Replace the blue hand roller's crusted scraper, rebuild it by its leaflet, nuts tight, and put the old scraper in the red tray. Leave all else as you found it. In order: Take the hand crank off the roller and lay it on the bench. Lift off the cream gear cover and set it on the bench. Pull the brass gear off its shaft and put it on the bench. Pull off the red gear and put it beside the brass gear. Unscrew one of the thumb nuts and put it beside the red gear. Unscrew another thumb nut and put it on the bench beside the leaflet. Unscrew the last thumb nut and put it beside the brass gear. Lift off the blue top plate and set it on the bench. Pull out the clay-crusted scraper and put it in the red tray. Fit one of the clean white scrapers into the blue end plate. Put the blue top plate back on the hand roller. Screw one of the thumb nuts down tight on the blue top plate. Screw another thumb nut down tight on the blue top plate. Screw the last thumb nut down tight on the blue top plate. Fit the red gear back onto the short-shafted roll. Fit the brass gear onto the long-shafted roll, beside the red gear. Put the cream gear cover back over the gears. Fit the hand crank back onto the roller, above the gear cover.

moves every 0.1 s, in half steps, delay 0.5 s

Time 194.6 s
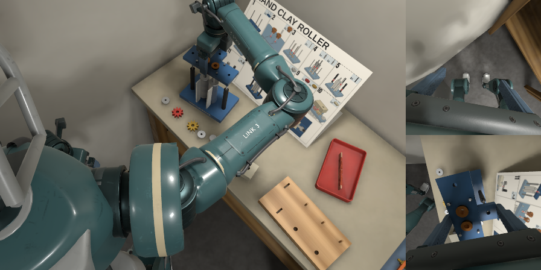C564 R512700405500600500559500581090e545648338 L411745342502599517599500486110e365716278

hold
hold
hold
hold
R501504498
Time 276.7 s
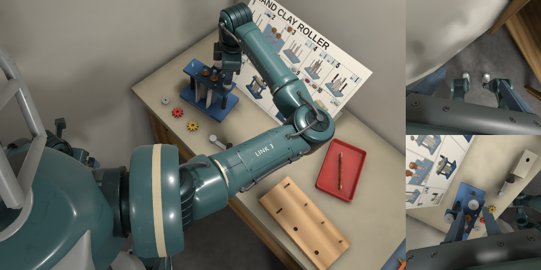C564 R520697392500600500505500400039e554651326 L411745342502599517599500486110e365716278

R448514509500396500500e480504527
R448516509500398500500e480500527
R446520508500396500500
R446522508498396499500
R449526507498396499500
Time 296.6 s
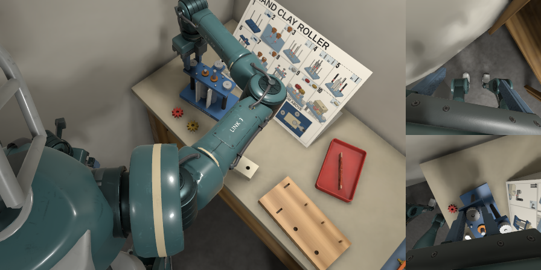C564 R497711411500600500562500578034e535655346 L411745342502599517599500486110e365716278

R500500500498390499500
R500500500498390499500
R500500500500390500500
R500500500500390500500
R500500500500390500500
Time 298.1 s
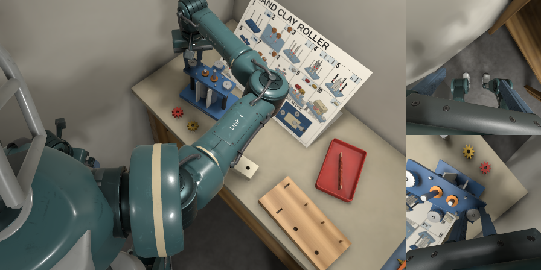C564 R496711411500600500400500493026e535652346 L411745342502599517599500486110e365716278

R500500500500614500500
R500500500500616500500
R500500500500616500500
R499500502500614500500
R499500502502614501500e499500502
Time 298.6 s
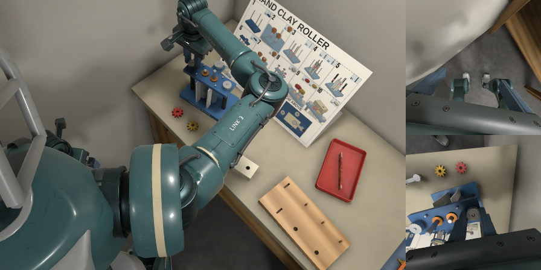C564 R497711411500600500437500578026e535653346 L411745342502599517599500486110e365716278

R499500502502616501500
R499500502502614501500
R499500502503614499500
R501500503503614499500
R501500503502614501500
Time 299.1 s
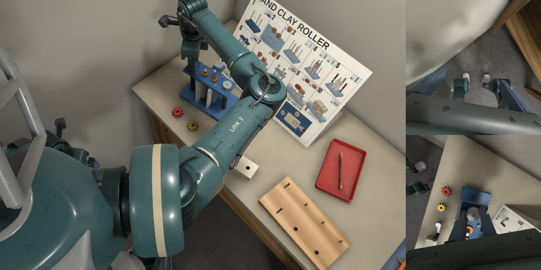C564 R497711411500600500535500594026e535655346 L411745341502599517599500486110e365716278

R501500503502616501500
R501500503500616500500
R501500503500616500500
R501500503503614499500
R501500503503614499500
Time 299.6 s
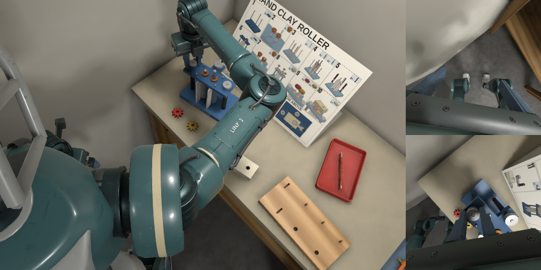C564 R496711411500600500596500528026e535656346 L411745341502599517599500486110e365716278

R501500503502616501500
R501498503502616501500
R501498503500616500500
R501498503500614500500
R501498503502614501500
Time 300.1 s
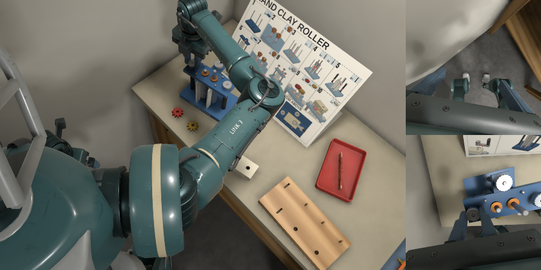C564 R496711411500600500573500432026e534658346 L411745341502599517599500486110e365716278

R501498503503608499500
R501498503501570498500
hold
R501498503502504501500
hold
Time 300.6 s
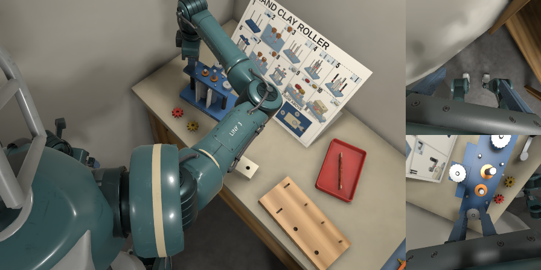C564 R496711411500600500469499405026e533661345 L411745342502599517599500486110e365716278

hold
R501498503500478500515
R501498503500452500508
R500500500500422500500
R501500498500400500500
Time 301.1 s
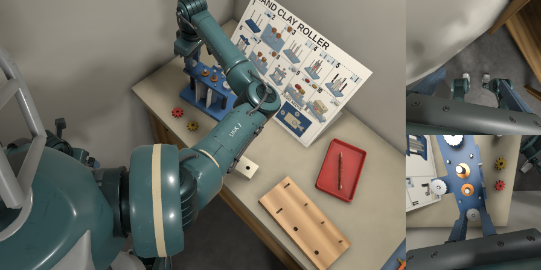C564 R496711411500600500441500419026e533662345 L411745342502599517599500486110e365716278

R501500498500390500500
R500500500500390500500
R500500500500390500500
R500500500500390500500
R500500500500390500500
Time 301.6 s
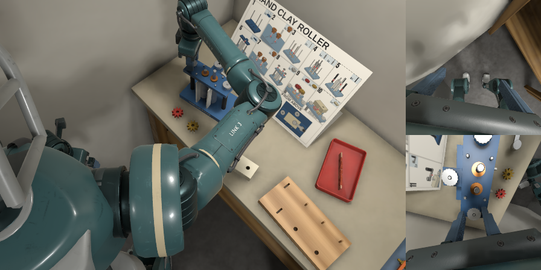C564 R496711411500600500478500402034e533661345 L411745342502599517599500486110e365716278

R500502500500390500500
R500500500500390500500
R500500500501390498500
R500500500501388498500
R500500500498388499500
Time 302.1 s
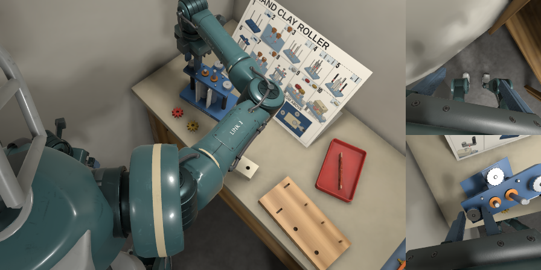C564 R496711411500600500577500436034e534658345 L411745342502599517599500486110e365716278

R502500501498390499500
R500500500500390500500
R500500500500390500500
R500500500498390499500
R500500500498390499500
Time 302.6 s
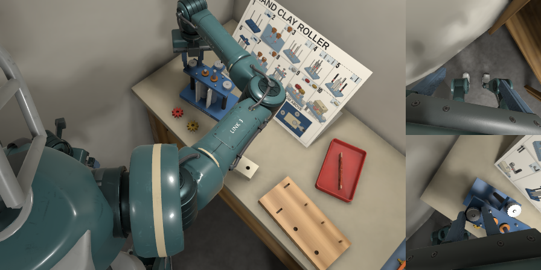C564 R497711411500600500595500530034e535656346 L411745342502599517599500486110e365716278

R500500500500390500500
R500500500499388502500
R500500500499390502500
R500500500500390500500
R500500500501390498500
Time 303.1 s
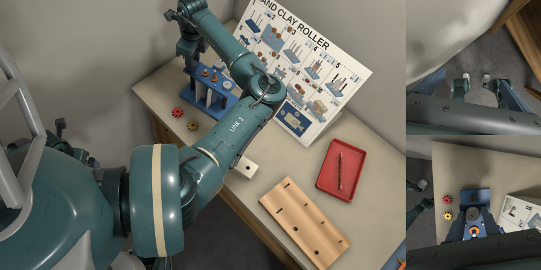C564 R497711411500600500527500596034e535655346 L411745342502599517599500486110e365716278

R500500500498390499500
R500500500498388499500
R500500500500388500500
R498500499500394500500
R500500500500420500500
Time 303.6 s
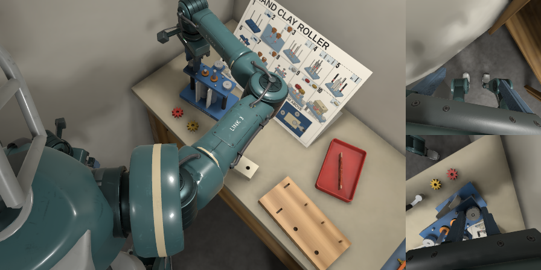C564 R497711411500600500442500581034e535654346 L411745342502599517599500486110e365716278

R500500500500450500489
R500500500500490500500
R500500500500528500500
R500500500500568500500
R500500500500598500500
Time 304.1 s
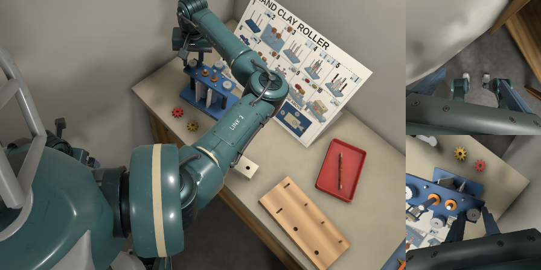C564 R496711411500600500400500493034e535652346 L411745342502599517599500486110e365716278

R500500500500612500500
R500500500500614500500
R500500500500614500500e500498500
R500500500500614500500
R500500500500616500500
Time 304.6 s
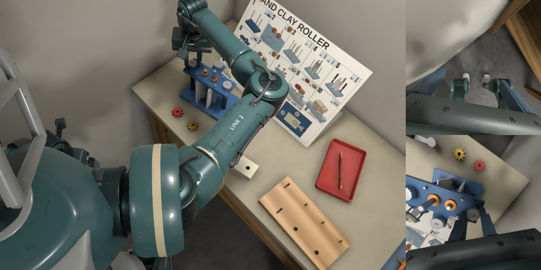C564 R496711411500600500404500527026e535653346 L411745342502599517599500486110e365716278

R500500500502616501500
R499500502502614501500
R499500502500614500500
R499500502500614500500
R499500502500614500500
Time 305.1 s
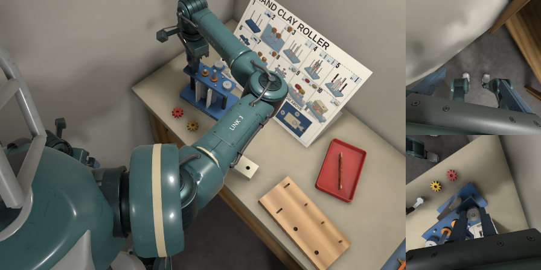C564 R497711411500600500474500597026e535653346 L411745342502599517599500486110e365716278

R499500502502614501500
R499500502502616501500
R501500503503616499500
R501500503503616499500
R501500503502614501500
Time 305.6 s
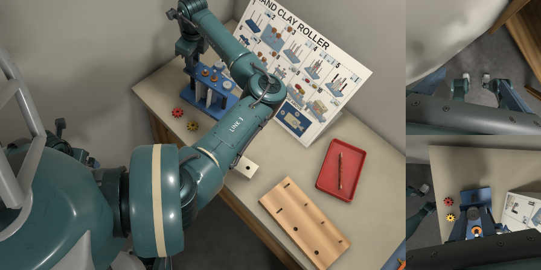C564 R497711411500600499569500572026e535655346 L411745341502599517599500486110e365716278

R501500503500614500500
R501500503500616500500
R501500503503616499500
R501500503503614499500
R501500503502614501500
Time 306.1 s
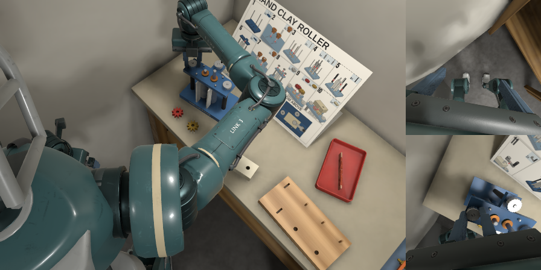C564 R496711411500600500597500477026e534657346 L411745341502599517599500486110e365716278

R501500503502616501500
R501500503502616501500
R501500503500614500500
R501500503500606500500
R501500503502570501500
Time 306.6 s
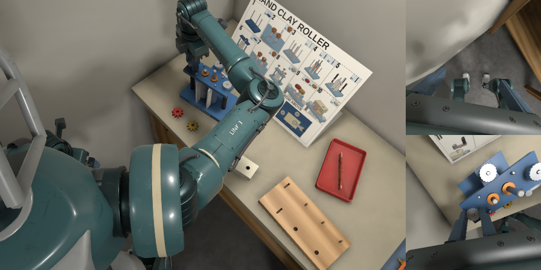C564 R496711411500600500530500405026e534659345 L411745342502599517599500486110e365716278

hold
hold
hold
R502500501500478500515
R502500501500452500508
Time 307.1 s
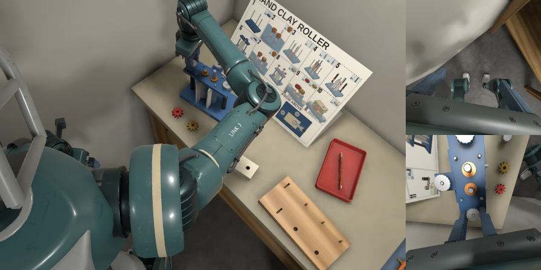C564 R496711411500600500443499418026e533662345 L411745341502599517599500486110e365716278

R502500501501424498500
R500500500500404500500
R500500500500394500500
R500500500500392500500
R500500500500390500500
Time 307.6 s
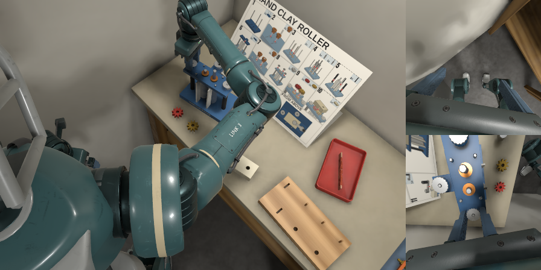C564 R497711411500600500455500411034e533661345 L411745342502599517599500486110e365716278

R500500500500390500500
R500500500500390500500
R500500500498390499500
R500500500498390499500
R500500500500392500500
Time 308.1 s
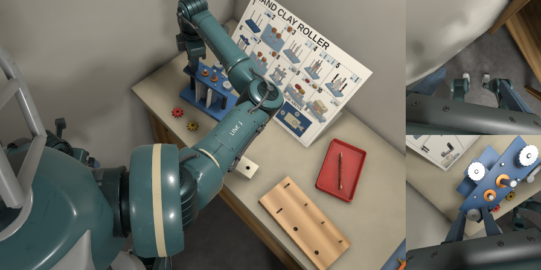C564 R497711411500600500545500411034e534659345 L411745342502599517599500486110e365716278

R500500500500392500500
R500500500500390500500
R500500500500390500500
R500500500500390500500
R500500500500392500500
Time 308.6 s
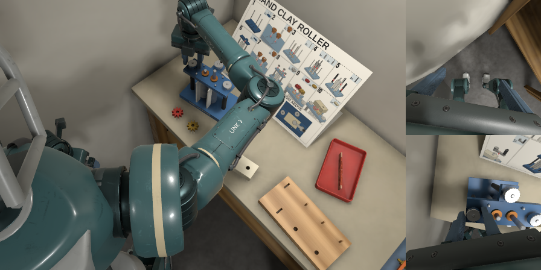C564 R496711411500600499598500479034e534658346 L411745342502599517599500486110e365716278

R500500500500392500500
R500500500500392500500
R500500500500390500500
R500500500498390499500
R500498500498390499500
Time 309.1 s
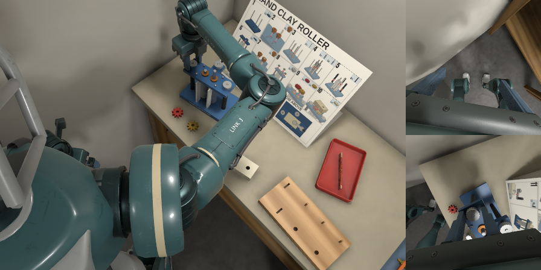C564 R497711411500600500572500570034e535656346 L411745342502599517599500486110e365716278

R500500500500392500500
R500500500500392500500
R500500500500390500500
R500500500498394499500
R500500500498420499500
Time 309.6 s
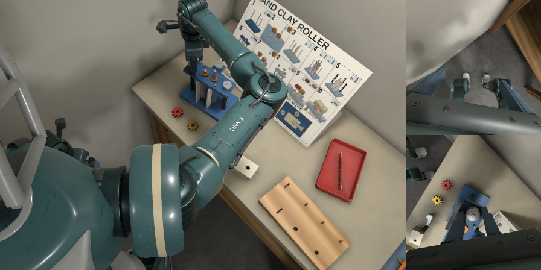C564 R497711411500600500482500598034e535654346 L411745342502599517599500486110e365716278

R498500499500450500488
R500500500500490500500
R500500500500526500500
R500500500500566500500
R500500500500594500500
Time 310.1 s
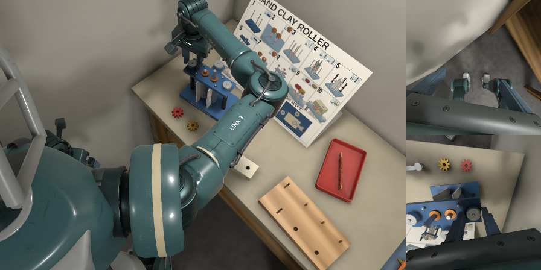C564 R497711411500600500409500542034e535653346 L411745342502599517599500486110e365716278

R500500500500608500493
R500500500502610501504e503498499
R500500500502610501500
R500500500502612501500
R499500502500612500500
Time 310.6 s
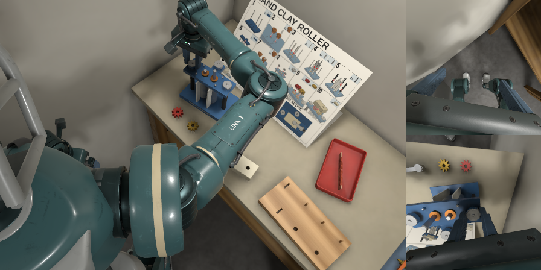C564 R497711411500600500424500565028e535653346 L411745342502599517599500486110e365716278

R499500502500612500500
R499500502502612501500
R499500502502610501500
R501500503502610501500
R501500503501604498500
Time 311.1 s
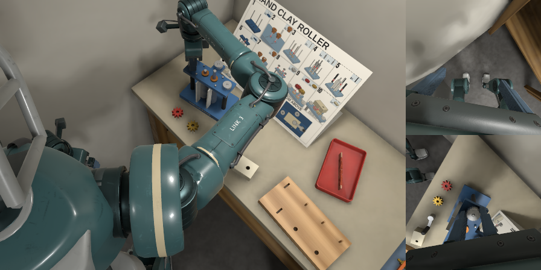C564 R497711411500600500504500600028e535654346 L411745342502599517599500486110e365716278

R501500503501568498500
hold
R501500503502504501500
hold
R501500503502502501500
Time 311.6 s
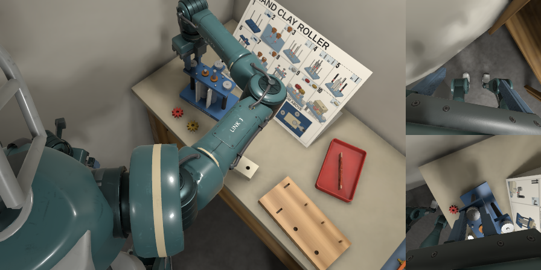C564 R496711411500600499590500544027e535656346 L411745341502599517599500486110e365716278

R501500503502520501500
R501500503500540500500
R501500503501552498500
R501500503501554498500
R502500501502552501500
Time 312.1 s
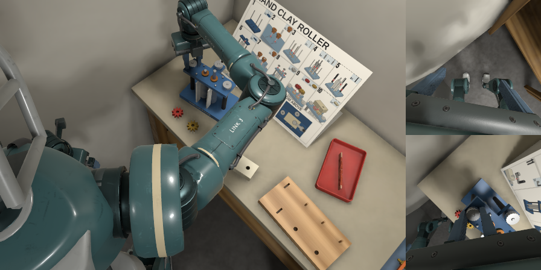C564 R496711411500600500595500533027e535656346 L411745341502599517599500486110e365716278

R500500500502552501500
R500500500500552500500
R500500500500554500500
R500500500500554500500
R500500500500552500500
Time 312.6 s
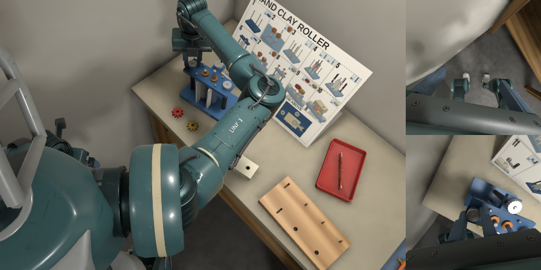C564 R496711411500600500600500490026e534657346 L411745342502599517599500486110e365716278

R500500500500552500500
R500500500500552500500
R500500500500554500500
R500500500500554500500
R500500500500552500500
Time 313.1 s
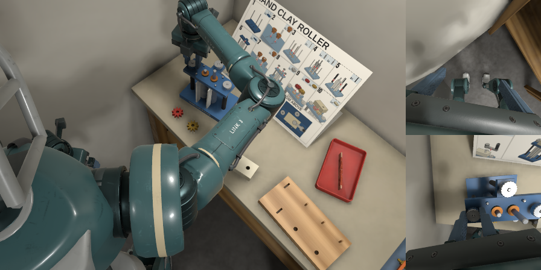C564 R497711411500600500586500449026e534657346 L411745342502599517599500486110e365716278

R498500499500552500500
R497500501500554500500
R497500501502552501500
R499500502502540501500
R500500500500484500500
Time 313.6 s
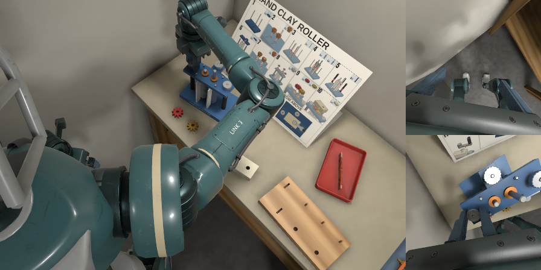C564 R497711411500600500549500413026e534659345 L411745342502599517599500486110e365716278

hold
hold
hold
hold
R500500500500514500500
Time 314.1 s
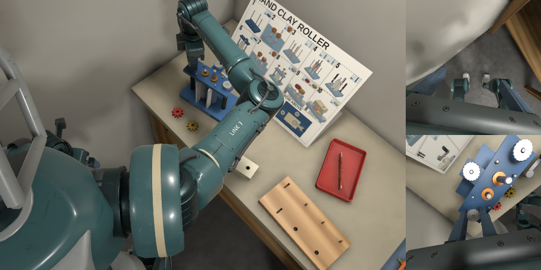C564 R497711411500600500523500403026e534659345 L411745341502599517599500486110e365716278

R500500500500530500500
R500500500500538500500
R500500500500538500500
R500500500500526500500
hold
hold
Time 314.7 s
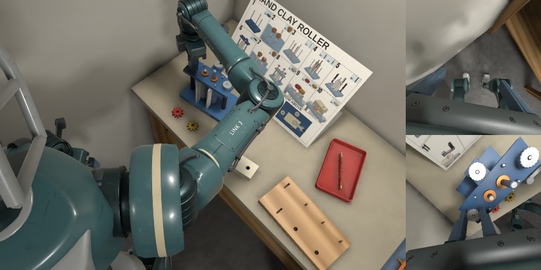C564 R497711411500600500526500404026e534659345 L411745342502599517599500486110e365716278

R499500502500502500514
R499500502500502500510
hold
hold
R501496498
